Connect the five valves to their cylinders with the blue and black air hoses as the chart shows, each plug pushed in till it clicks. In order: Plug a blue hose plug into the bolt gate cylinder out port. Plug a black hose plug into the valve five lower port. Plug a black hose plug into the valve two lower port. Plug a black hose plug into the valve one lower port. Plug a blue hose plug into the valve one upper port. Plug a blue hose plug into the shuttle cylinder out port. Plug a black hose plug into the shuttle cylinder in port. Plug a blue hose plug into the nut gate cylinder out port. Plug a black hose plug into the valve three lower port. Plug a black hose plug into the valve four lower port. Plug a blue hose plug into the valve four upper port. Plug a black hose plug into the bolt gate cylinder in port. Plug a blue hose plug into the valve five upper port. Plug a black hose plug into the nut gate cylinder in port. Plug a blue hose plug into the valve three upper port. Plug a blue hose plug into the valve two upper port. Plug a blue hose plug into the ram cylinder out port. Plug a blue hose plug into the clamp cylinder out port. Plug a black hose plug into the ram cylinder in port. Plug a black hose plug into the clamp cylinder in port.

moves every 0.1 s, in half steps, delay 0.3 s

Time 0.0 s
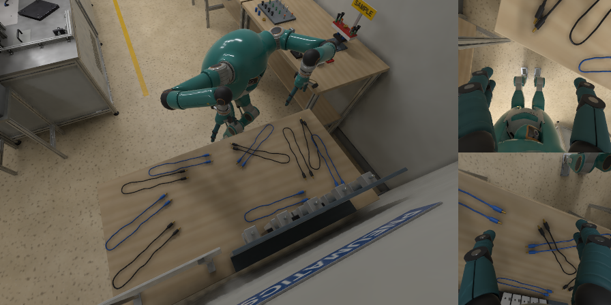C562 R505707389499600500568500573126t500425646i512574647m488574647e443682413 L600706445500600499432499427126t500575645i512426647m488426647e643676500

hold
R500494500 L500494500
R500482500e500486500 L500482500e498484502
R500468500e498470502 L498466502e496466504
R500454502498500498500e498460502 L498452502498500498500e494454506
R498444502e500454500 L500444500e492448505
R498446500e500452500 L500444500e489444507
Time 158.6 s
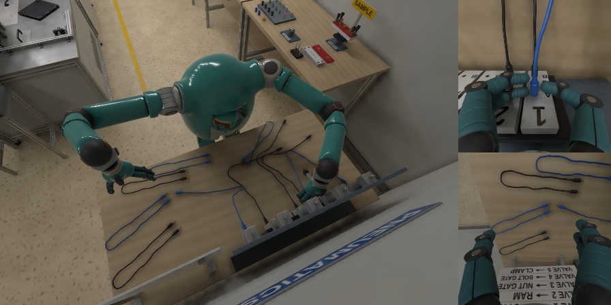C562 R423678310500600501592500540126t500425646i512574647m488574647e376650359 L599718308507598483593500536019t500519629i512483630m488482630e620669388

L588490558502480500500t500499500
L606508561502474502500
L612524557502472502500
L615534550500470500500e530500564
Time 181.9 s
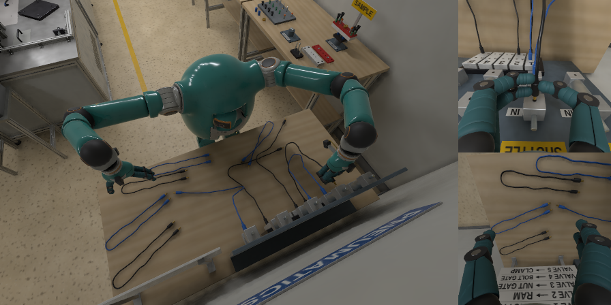C562 R423678310500600501592500540126t500425646i512574647m488574647e376650359 L601670314505599488592500540005t500514630i512492630m488489631e616635390

L503506492
L503502490
L505500490
L507500488
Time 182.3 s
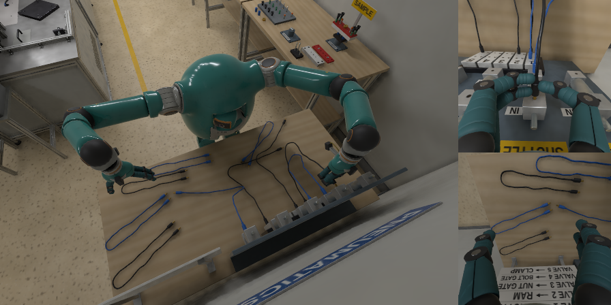C562 R423678310500600501592500540126t500425646i512574647m488574647e376650359 L601670312505599488592500540005t500514630i512492630m488489631e615636389

L507500486
L507500486
L507500484
L509500481
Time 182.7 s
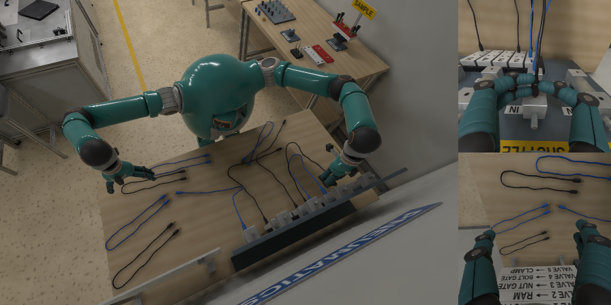C562 R423678310500600501592500540126t500425646i512574647m488574647e376650359 L602670311505599488592500540005t500514630i512492630m488490631e614636387

L509500481
L509500481
L502502496500500500500
hold
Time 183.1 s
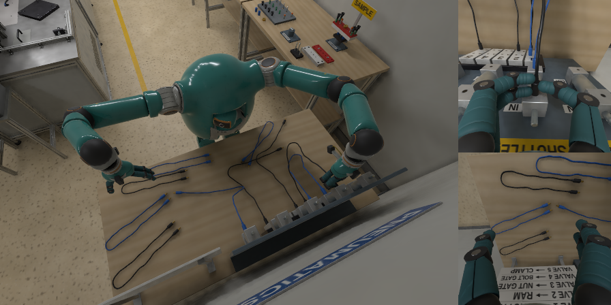C562 R423678310500600501592500540126t500425646i512574647m488574647e376650359 L603670309505599488592500539005t500514630i512493630m488490631e613636386

hold
hold
hold
hold
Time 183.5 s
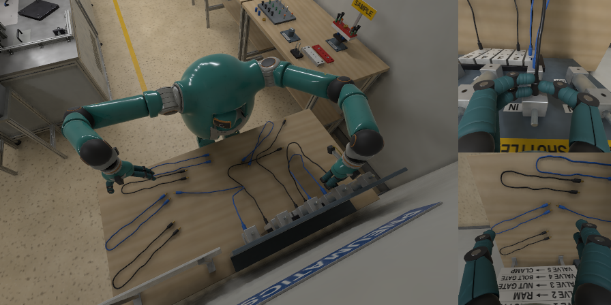C562 R423678310500600501592500540126t500425646i512574647m488574647e376650359 L603670309505599489592500539005t500514630i512492630m488490631e613636386

L500500500
L498500504
L498500504500500500500
hold
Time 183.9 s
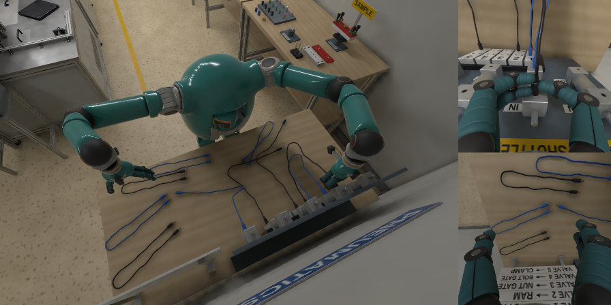C562 R423678310500600501592500540126t500425646i512574647m488574647e376650359 L603670309505599488592500539005t500514630i512492630m488490631e613636386

hold
L498500502t500487491i500509494m500512493
L498500500t500495497i500500498m500503497
Lt500505499i500490500m500493499
L498494504t500509500i500489500m500490500
L495474510t500509501i500488501m500489501
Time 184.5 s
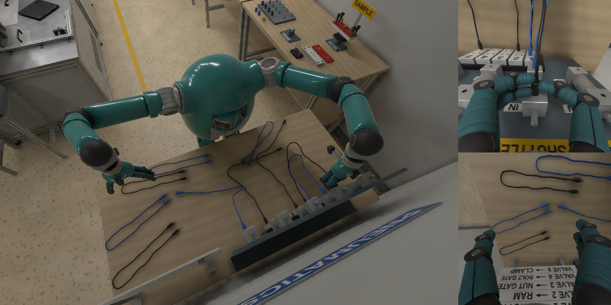C562 R423678310500600501592500540126t500425646i512574647m488574647e376650359 L603670309505599488592500540005t500514630i512492630m488490631e613636386

L489456517i500493501m500494501
L462458534500510500500t500501500m500498500
L432474552500522500500i500499500
L410494562500534500500e520490529
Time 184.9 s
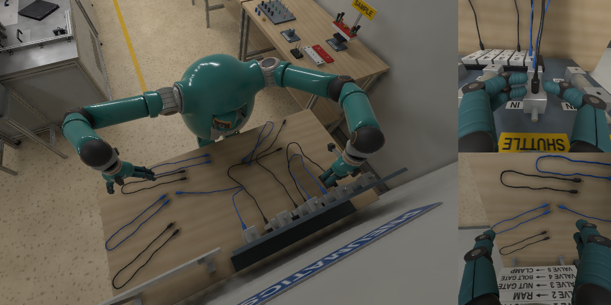C562 R423678310500600501592500540126t500425646i512574647m488574647e376650359 L602667311505599488592500540024t500522630i512481630m488480631e613635387

L397514567500544500500
L398542565500552500500
L406568560502556502500
L412584556502558502500
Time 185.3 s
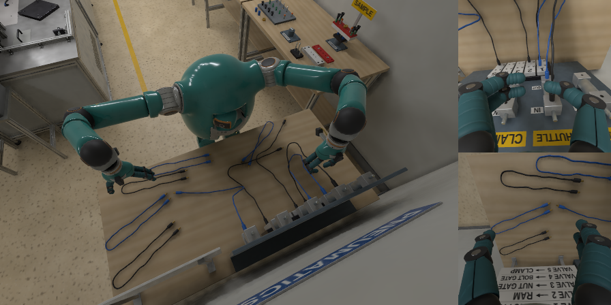C562 R423678310500600501592500540126t500425646i512574647m488574647e376650359 L586663322504599487598499521026t500522630i512479631m488479631e615632392

L412588554502560502500
L412588556502560502500e503536486
L414586555502558502500
L416584553500552502500
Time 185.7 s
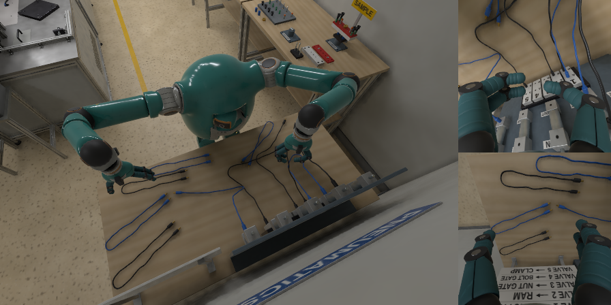C562 R423678310500600501592500540126t500425646i512574647m488574647e376650359 L566677335499599486598499480026t500522630i512479631m488479631e619637393

L419582551500546502500
L427574547500540502500
L437562540500530502500
L448550533502518502500
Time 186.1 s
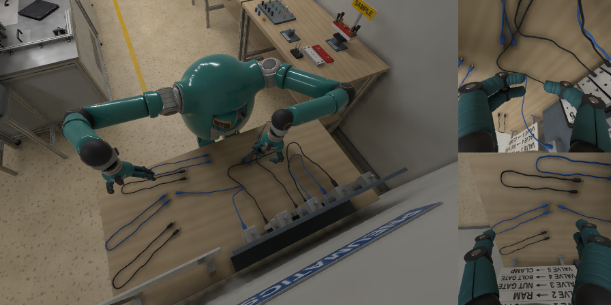C562 R423678310500600501592500540126t500425646i512574647m488574647e376650359 L546698348492599489580499440026t500522630i512479631m488479631e617648387

L460540527
L477524515500502500500
hold
L500500500
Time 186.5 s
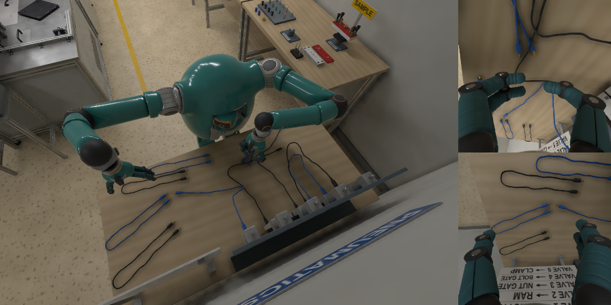C562 R423678310500600501592500540126t500425646i512574647m488574647e376650359 L535708354490599490570500428026t500522630i512479631m488479631e614653381

L502500500
B499500500
B491499500
B479499500
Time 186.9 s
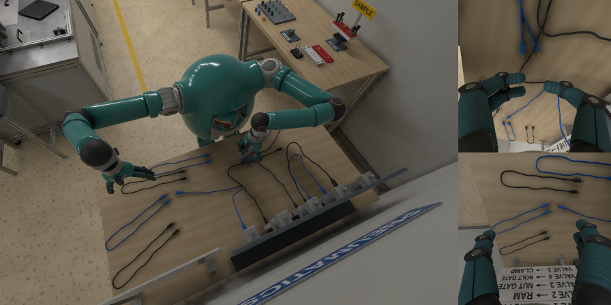C562 R423678310500600501592500540126t500425646i512574647m488574647e376650359 L533710356490599490569500428026t500522630i512479631m488479631e612655379

B471498500
B474499500
hold
hold
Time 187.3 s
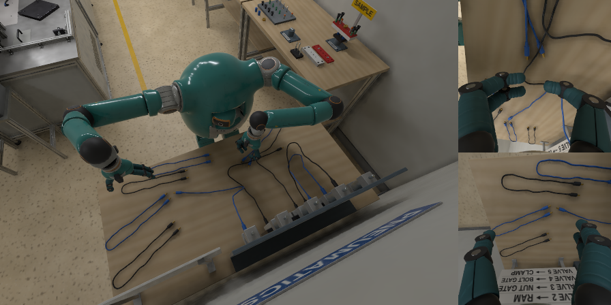C562 R421678314500600501592500540126t500425646i512574647m488574647e374650362 L531711360490599491569500428026t500522630i512479631m488479631e610655383

hold
hold
hold
hold
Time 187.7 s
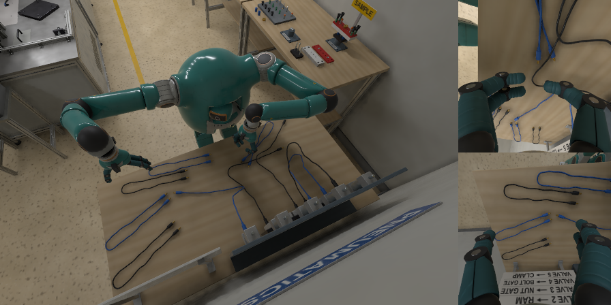C562 R419678319500600501592500540126t500425646i512574647m488574647e372650368 L529711364490599490570500428026t500522630i512479631m488479631e607655389

hold
hold
hold
hold
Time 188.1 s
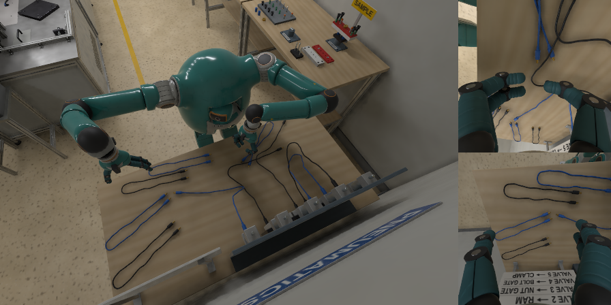C562 R419678319500600501592500540126t500425646i512574647m488574647e372650368 L529710365490599490570500428026t500522630i512479631m488479631e607655389

L500520500
L500542500
L498558500
L498564500
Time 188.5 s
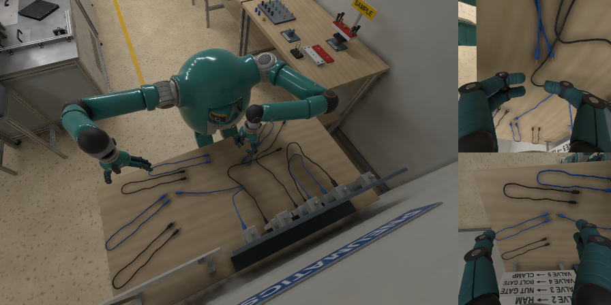C562 R419678319500600501592500540126t500425646i512574647m488574647e372650368 L528712365490599490570500428026t500522630i512479631m488479631e607656389

L500564500
L500556500
L500544500
L500532500
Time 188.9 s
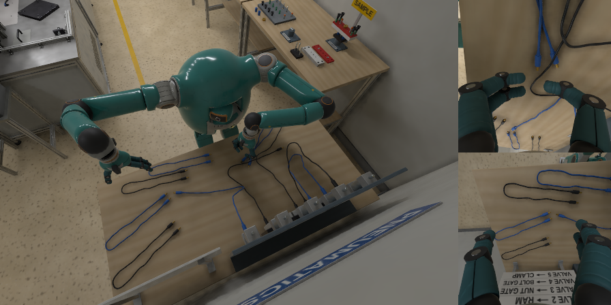C562 R419678319500600501592500540126t500425646i512574647m488574647e372650368 L528723365490599490570500428026t500522630i512479631m488479631e607662388

L500518500
hold
hold
hold
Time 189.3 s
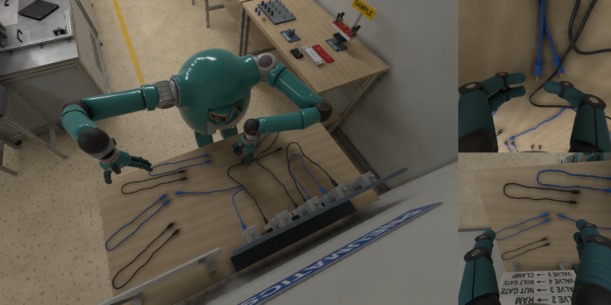C562 R419678319500600501592500540126t500425646i512574647m488574647e372650368 L528732365490599490570500428026t500522630i512479631m488479631e607669388

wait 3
L502502500
L506504502
L508508505
L506508506
L506508506500498500500
L508508505
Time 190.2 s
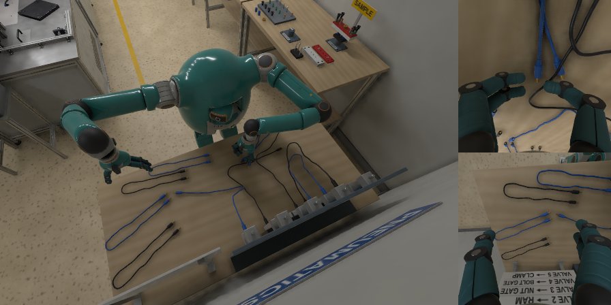C562 R419678319500600501592500540126t500425646i512574647m488574647e372650368 L529733365490599490570500428026t500522630i512479631m488479631e607669388

L508508505
L508508505
L506508504
L504508504
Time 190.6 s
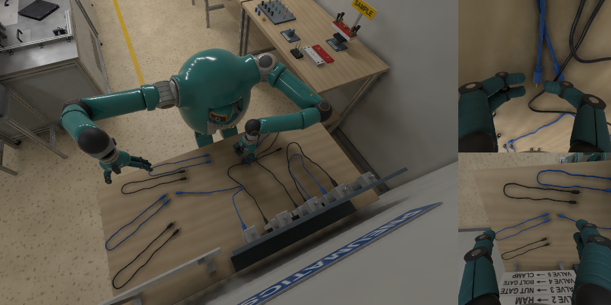C562 R419678319500600501592500540126t500425646i512574647m488574647e372650368 L530734366490599490570500429026t500522630i512479631m488479631e609670390

L502510502
L500510500
L500510500
L498508502
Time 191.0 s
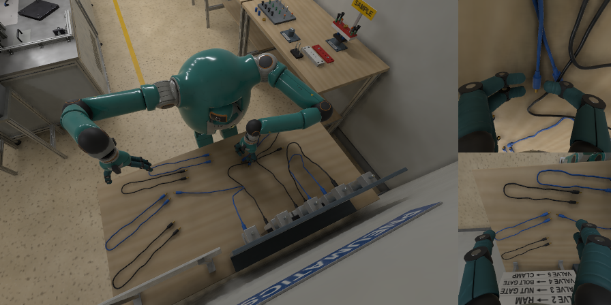C562 R419678319500600501592500540126t500425646i512574647m488574647e372650368 L531736367490599490570500429026t500522630i512479631m488479631e610671391

L494504506
L493502508
L493502508
L493502508
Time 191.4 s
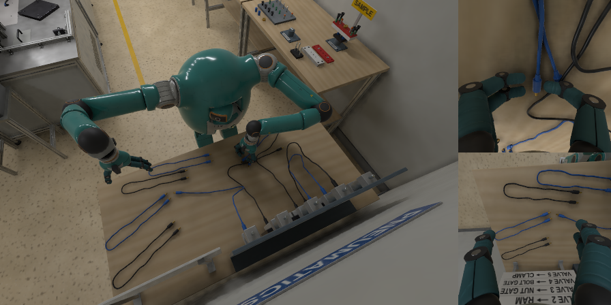C562 R419678319500600501592500540126t500425646i512574647m488574647e372650368 L531738367490599490570499429026t500522629i512479631m488479631e609673391

L493502508
L493502508
L491502507
L491502507t500501500
